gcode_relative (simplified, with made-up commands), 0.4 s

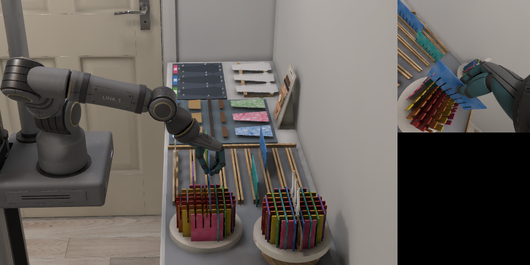R 450 -200 990, 0 1 -100, 100 1 0, 0, tips 13 33 104, 18 44 104, 4 44 103. Base. Camera 390 -1490 1811, 2 87 -49, 100 -3 0

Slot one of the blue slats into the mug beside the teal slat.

G91 G1 X-1.9 Y-0.5 Z-9.0 A0.8 B-2.3 C1.9 S0.0
